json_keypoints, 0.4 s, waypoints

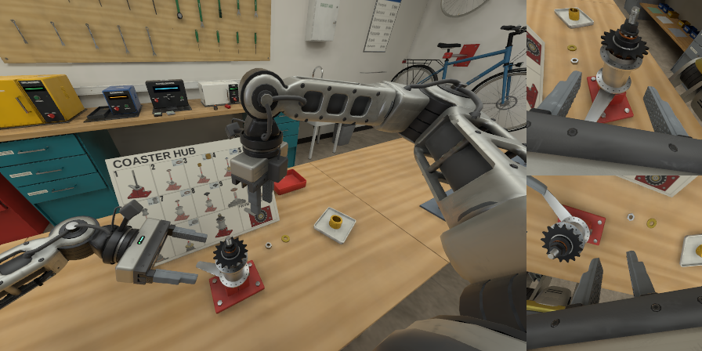R 364 -162 221, 1 0 -100, 48 -88 1, 32. L 373 -11 124, -37 -85 -37, -92 40 0, 80. Base. Camera 119 -40 474, 74 -38 -56, -45 -89 0
{"right": {"points": [363.1, -161.5, 341.3, 351.7, -139.0, 221.2, 376.3, -184.6, 221.5]}, "left": {"points": [417.2, 91.2, 168.8, 326.7, 9.2, 124.1, 418.3, -31.0, 124.3]}, "base": [0.0, 0.0, 0.000]}

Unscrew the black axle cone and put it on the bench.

{"right": {"points": [344.1, -97.5, 348.1, 353.8, -74.0, 228.0, 333.9, -121.8, 228.2]}, "left": {"points": [417.0, 91.2, 168.8, 326.6, 9.2, 124.1, 418.2, -31.0, 124.4]}, "base": [-0.2, 0.0, 0.000]}
